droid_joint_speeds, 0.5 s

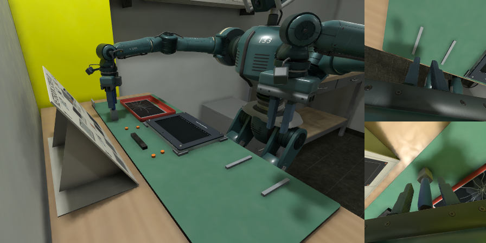R joints 94 18 -105 36 -76 85 -138, 643 -242 89, 0 0 -100, -43 -90 0, 50. L joints 120 77 -107 115 -79 98 -130, 374 361 182, 0 0 -100, 21 -98 0, 22. Torso joints 388. Base. Camera 793 647 392, -44 -80 -41, -88 48 2

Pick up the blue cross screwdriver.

[0.00, 0.00, 0.00, 0.00, 0.00, 0.00, 0.00, 0.95, 0.00, 0.00, 0.00, 0.00, 0.00, 0.00, 0.00, 0.80, 0.000, 0.000, 0.000, 0.000]
